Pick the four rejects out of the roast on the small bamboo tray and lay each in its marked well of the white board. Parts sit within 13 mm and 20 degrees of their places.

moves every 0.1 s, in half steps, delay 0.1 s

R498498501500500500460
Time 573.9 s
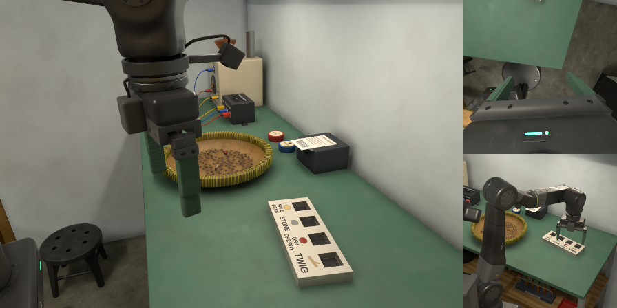C527 R478560337500600500548500412110e393474361

R499500510500504500460
R499506523500508500460
R502512547500516500500
R503518574500526500460
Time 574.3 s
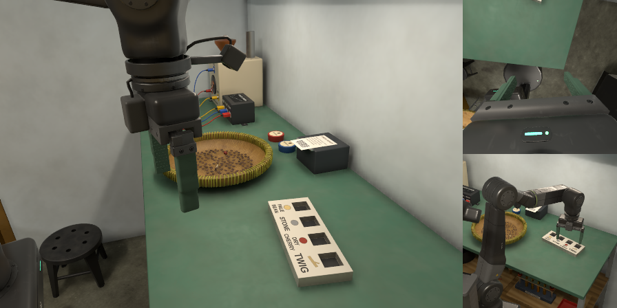C527 R479561343500600500542500409078e393474362

R504524597500536500460
R505528610500542500460
R504530617502544499478
R505532619502544499500
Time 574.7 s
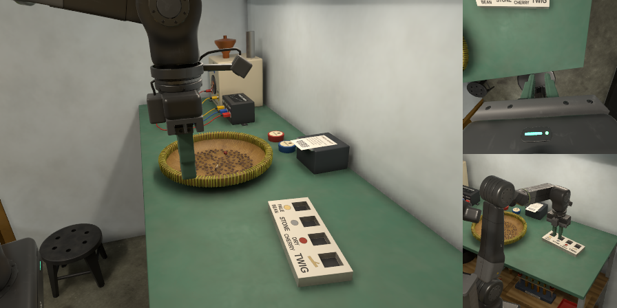C527 R480568366500600500513500401017e395474367

R505532619500544500500
R506532621500544500500
R506530621502544499500
R507530618502546499500
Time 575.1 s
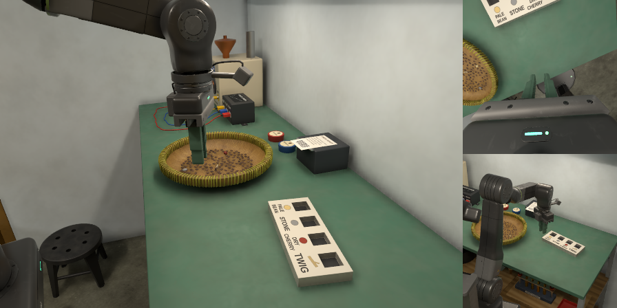C527 R482574389500600499483499401017e399476374

R507532618502546499500
R505532619502544499500
R505532619502544499500
R507530618502544499500
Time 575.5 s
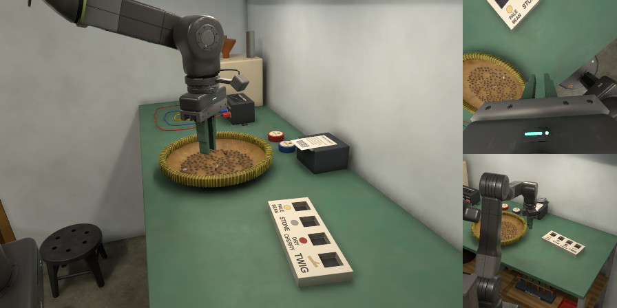C527 R484582418500600499447499415017e407481388

R507530618502544499500
R507532618502544499500
R507532618502546499500
R507530618503546501500
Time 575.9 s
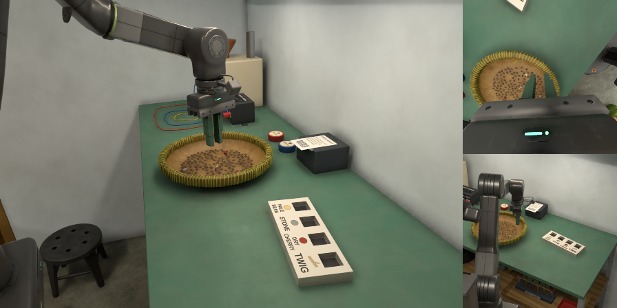C527 R485589445500600499422499438017e414489403

R507530618503544501500
R508532615502544499500
R508532615502544499500
R506530616502544499500
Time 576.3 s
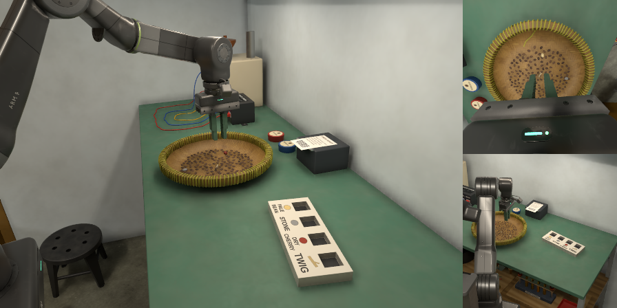C527 R487596471500600500405500467017e420502419

R505530610502540499500
R506528600502532499500
R506522579500520500500
R504518560500510500500
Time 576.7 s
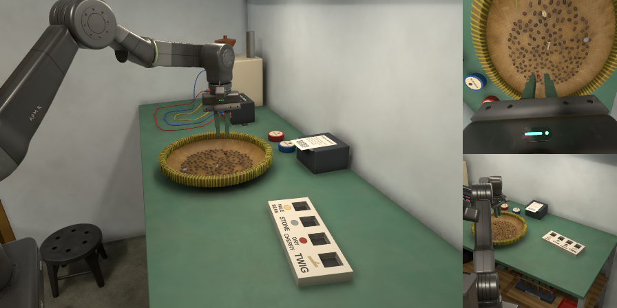C527 R489603493500600499400500491017e423517434

R502516536502504499500
R501516513
R500510500
R499504498
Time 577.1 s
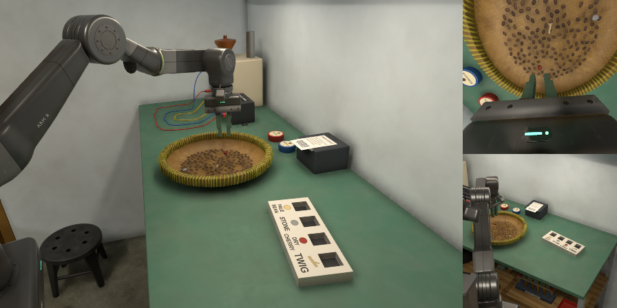C527 R489606498500600500400500493017e424522437

hold
hold
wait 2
R500496496
R499496494
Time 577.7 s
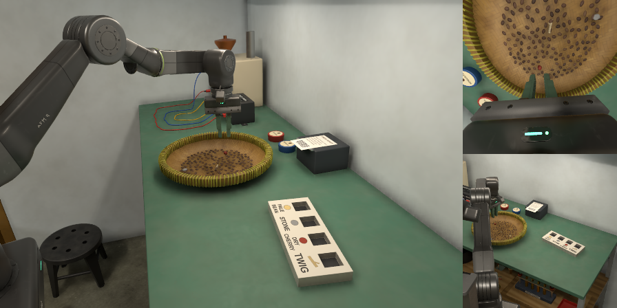C527 R489606498500600500400500493017e424522437

hold
hold
hold
R499508498500502500500
R501522497500504500500
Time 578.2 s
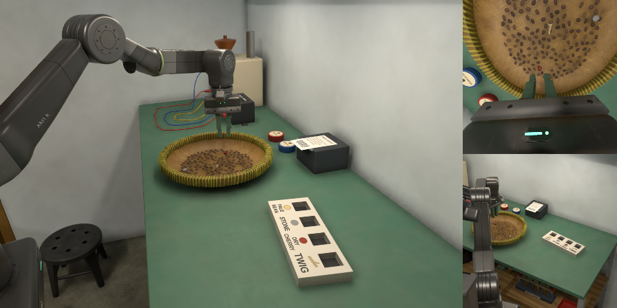C527 R489607498500600500400500493017e424522437

R502538499500504500500
R502548499500504500500
R499548498
R498536497503502501500
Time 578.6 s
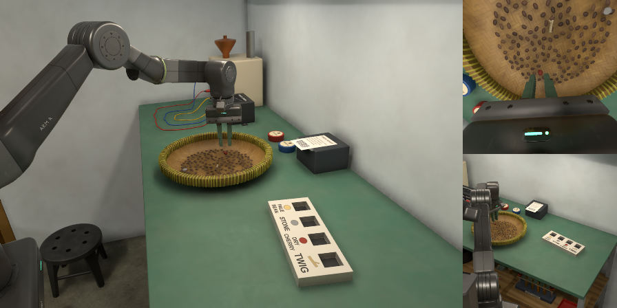C527 R489616498500600500400500496017e425526438

R498524497
R501514497500500500500
hold
hold
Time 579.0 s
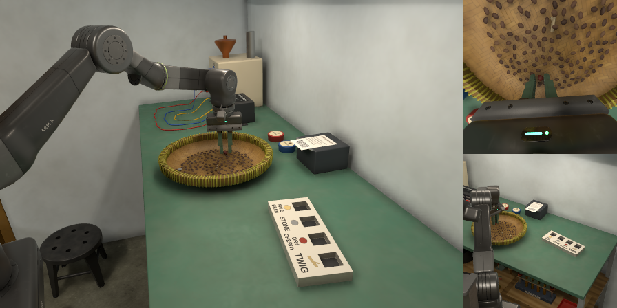C527 R489621498499600500400499497017e426528439

R499496498500500500493
hold
hold
hold
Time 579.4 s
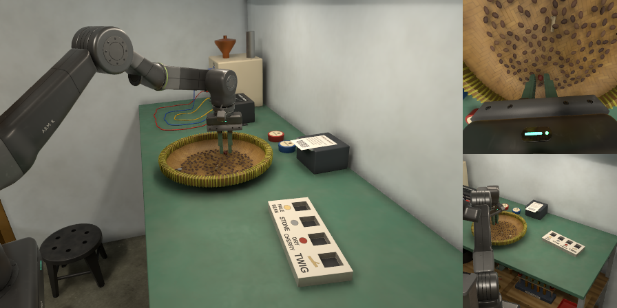C527 R489621498499600500400499497011e426528440

hold
hold
hold
hold
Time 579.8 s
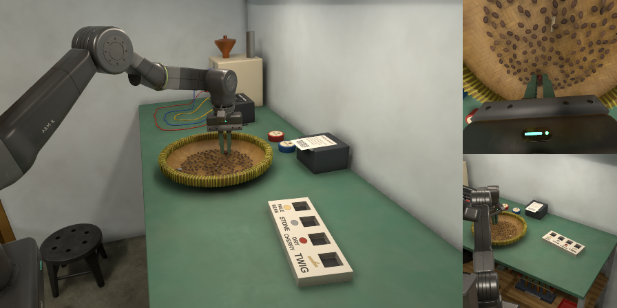C527 R489621498499600500400499497011e426528440

hold
hold
hold
hold
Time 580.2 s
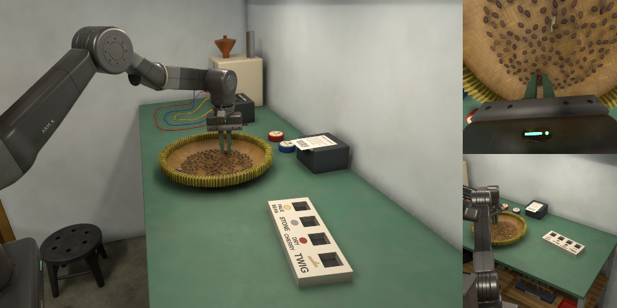C527 R489621498499600500400499497011e426528440

R498484497
R500468496502498499500
R505448481502488499500
R513438463500476500500
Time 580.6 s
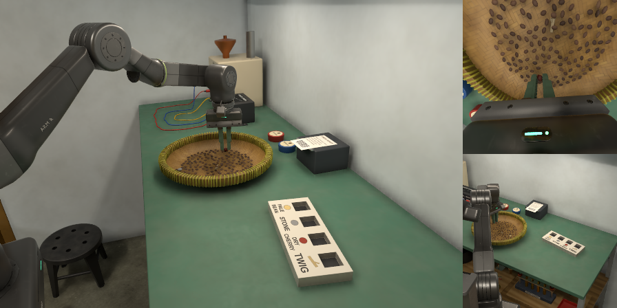C527 R490615497500600500400500493011e425524437

R522442446500460500500
R527458434500446500500
R528472429500440500500
R530480428500440500500
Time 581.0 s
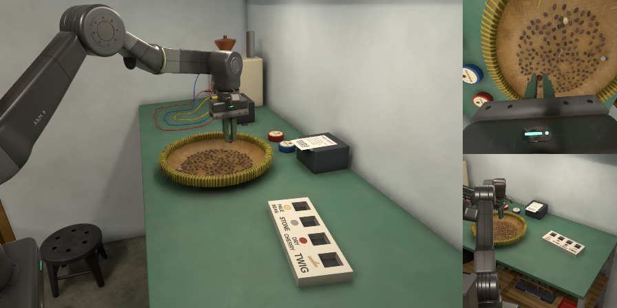C527 R495605484500600501410500457011e427516429

R530486428500440500500
R530490428500438500500
R530492428500438500500
R529494426500438500500
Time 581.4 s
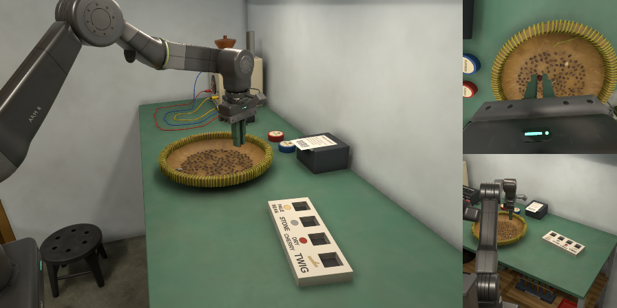C527 R502603470500600501435500424011e429512423

R529494426500438500500
R529496426500440500500
R530498428500440500500
R530498428499438498500
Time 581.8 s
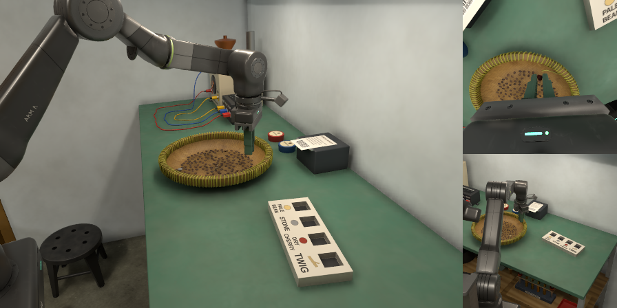C527 R508602454499600501476501403011e432508415

R530498428499438498500
R527500427500438500500
R528500429500440500500
R530498428500440500500
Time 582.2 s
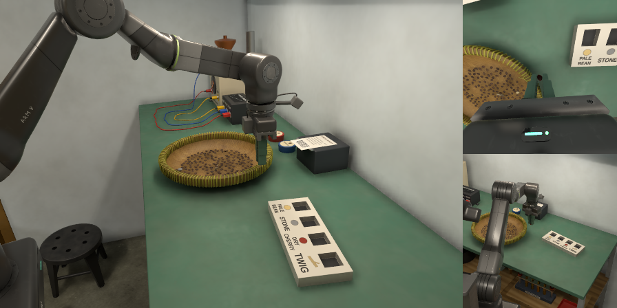C527 R515603438499600501523501403011e436506407

R530498428500438500500
R530498428499438498500
R528498429499438498500
R527498427500438500500
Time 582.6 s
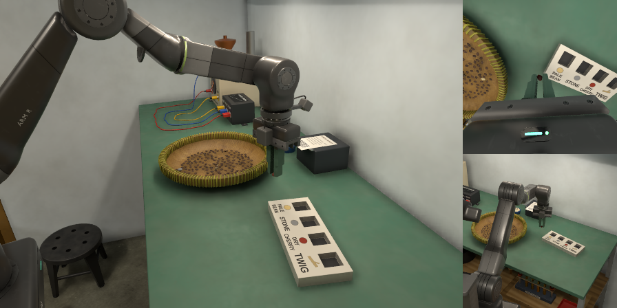C527 R522603422499600500564500423011e440506400

R530498428500440500500
R530500428499440498500
R528500429499438498500
R528500429500438500500
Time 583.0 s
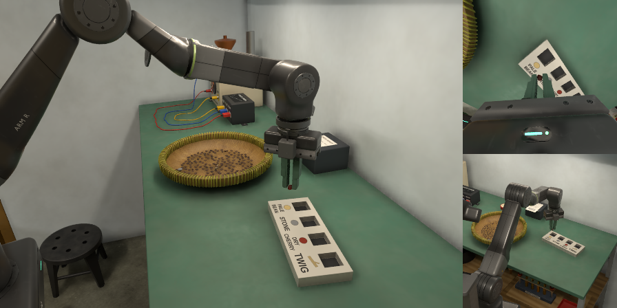C527 R529603406500600500592500460011e444507392

R529500426500440500500
R529502426499444498500
R528502431499458498500
R524504441500472500500
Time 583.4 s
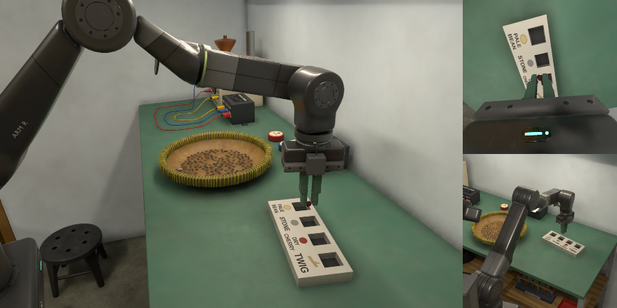C527 R536603388500600500600500506011e450510383

R516508459
R507508480499496498500
R501504493
hold
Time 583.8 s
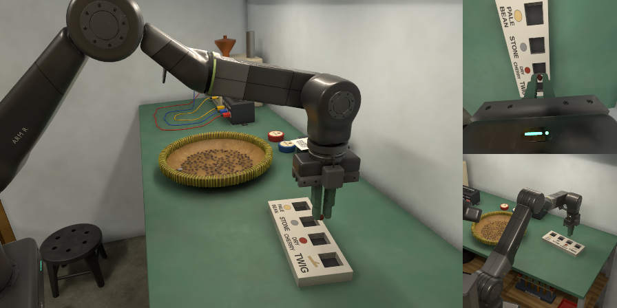C527 R539605382500600500599500512011e452512381

hold
hold
hold
hold
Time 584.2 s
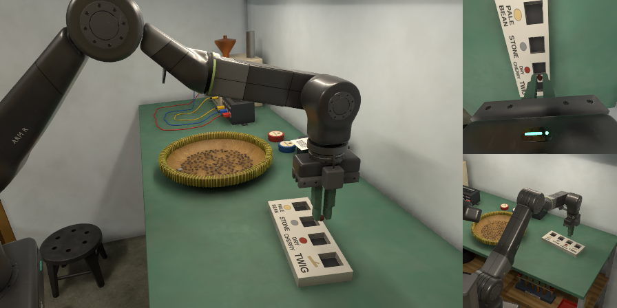C527 R539605382500600499599500512011e452512381

R496498505
hold
hold
hold
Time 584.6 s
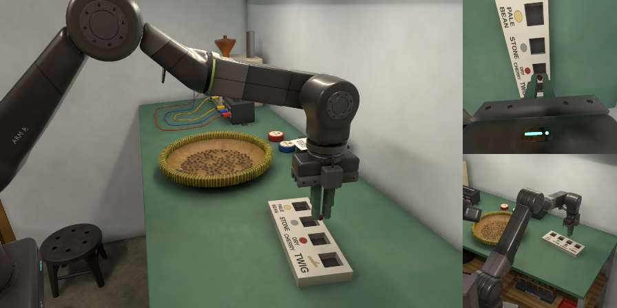C527 R539605383500600499599500512011e452512381

hold
hold
hold
hold
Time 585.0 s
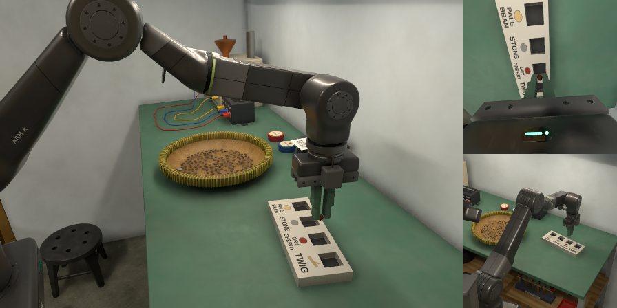C527 R539605383500600499599500512011e452512381

hold
hold
hold
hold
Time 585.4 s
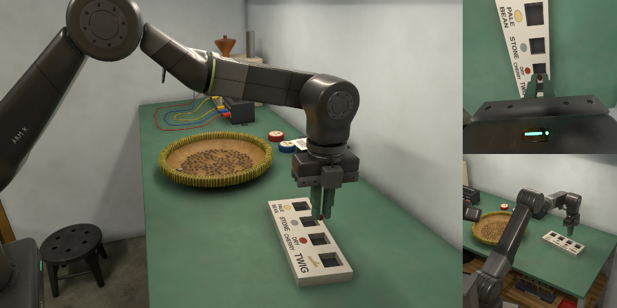C527 R539605383500600499599500512011e452512381

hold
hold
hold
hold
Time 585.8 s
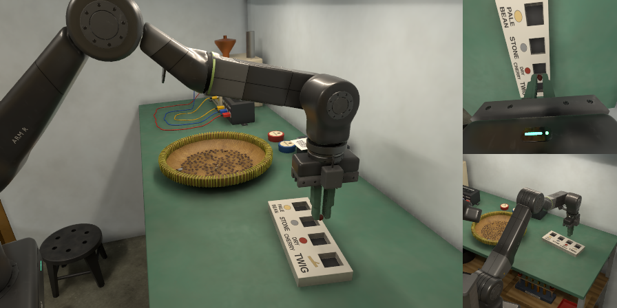C527 R539605383500600499599500512011e452512381

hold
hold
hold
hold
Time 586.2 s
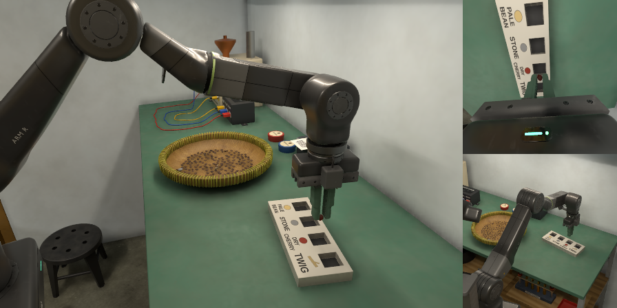C527 R539605383500600499599500512011e452512381

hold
R498508501
R497520499
R497536499501500502500
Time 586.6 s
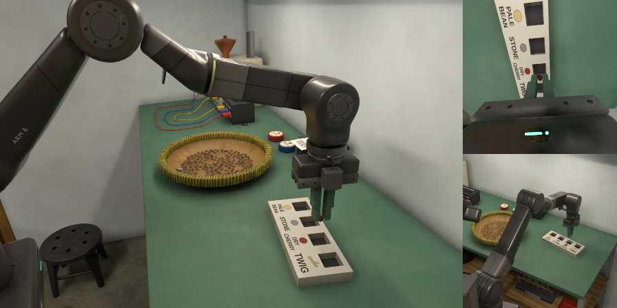C527 R539607383500600499599500512011e452512381

R497546499
R497544499
R496536500
R497526499
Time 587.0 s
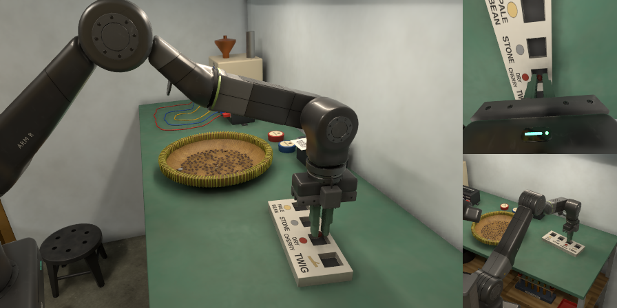C527 R538617382499600500599501512011e456517381

R498516501
R498508501
R498502501500500500503
hold
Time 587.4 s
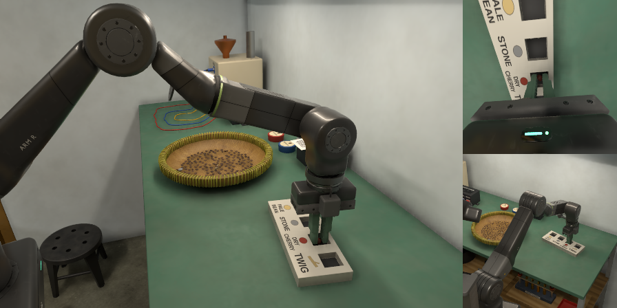C527 R538620382499600500599501512011e456518381

hold
hold
hold
hold
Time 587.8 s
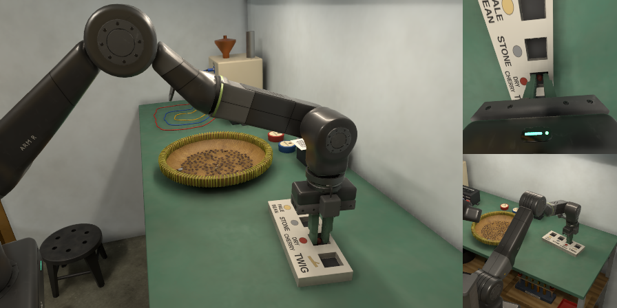C527 R539620382499600500599501512014e457518381

hold
hold
hold
hold
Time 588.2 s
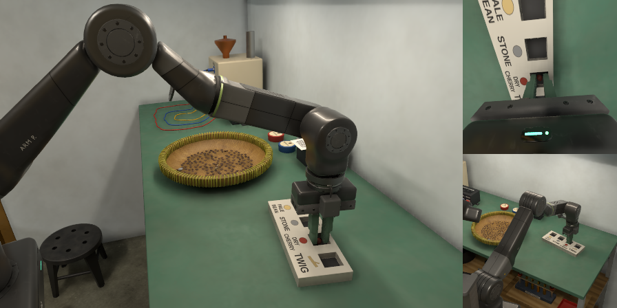C527 R539620382499600500599501512014e457518381

hold
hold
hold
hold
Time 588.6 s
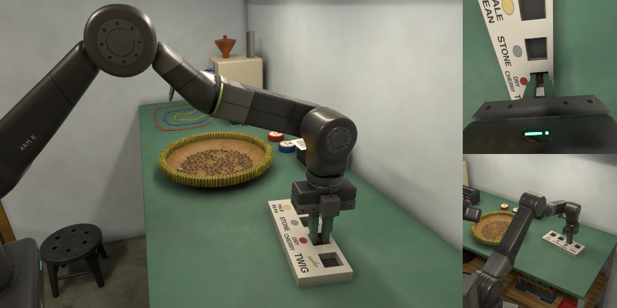C527 R539620382499600500599501512014e457518381

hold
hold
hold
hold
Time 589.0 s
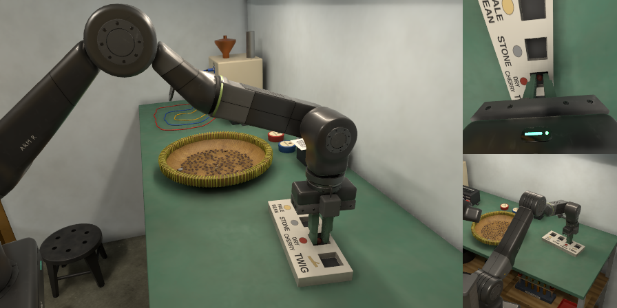C527 R539620382499600500599501512014e457518381

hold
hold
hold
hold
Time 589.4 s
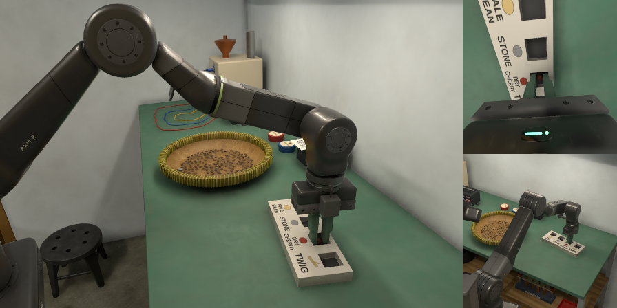C527 R539620382499600500599501512014e457518381

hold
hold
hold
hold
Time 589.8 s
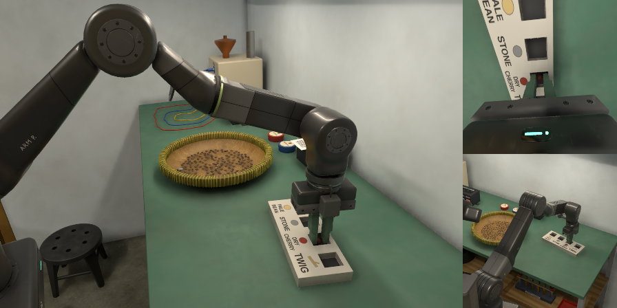C527 R539620382499600500599501512014e457518381

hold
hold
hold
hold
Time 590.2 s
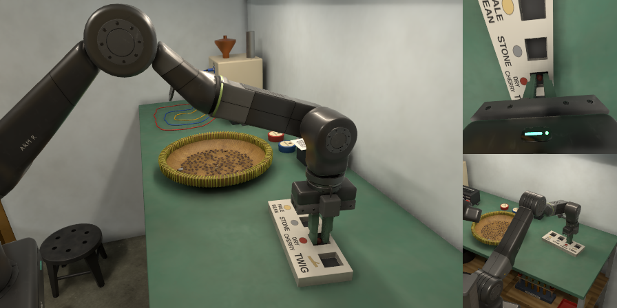C527 R539620382499600500599501512014e457518381

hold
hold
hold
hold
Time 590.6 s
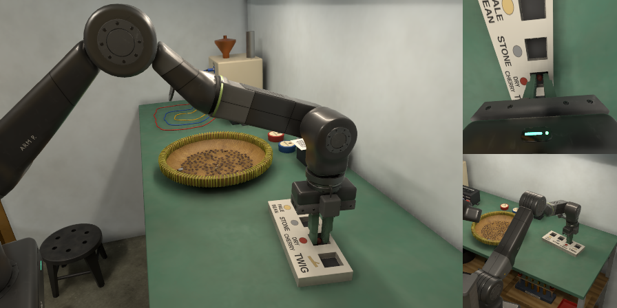C527 R539620382499600500599501512014e457518381

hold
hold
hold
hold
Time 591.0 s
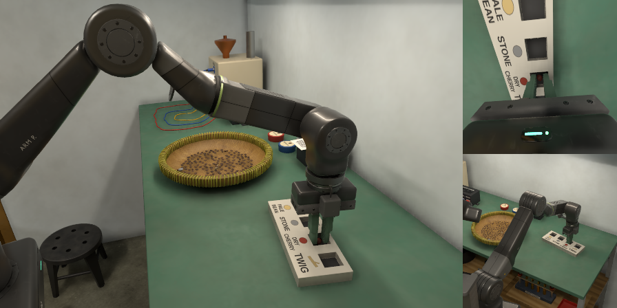C527 R539620382499600500599501512014e457518381

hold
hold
R497492499
R496482500
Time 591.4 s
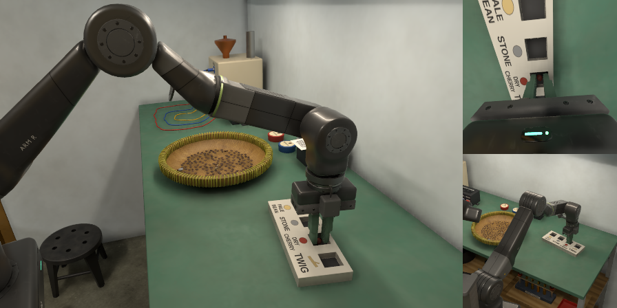C527 R539620382499600500599501512014e457518381

R492466507
R484452516500498500503
R463450540500488500500
R439458562500478500500
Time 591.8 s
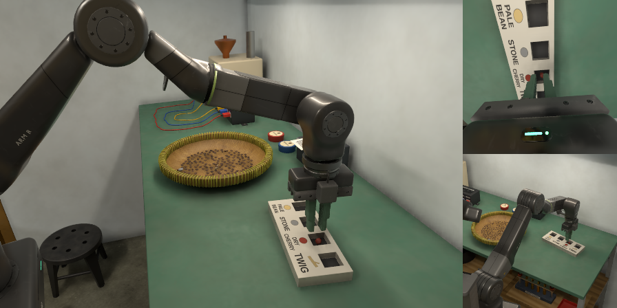C527 R535611386499600500599501516014e451512383

R425468579500470500500
R419478585500466500500
R418488586502464499500
R416494587502462499500
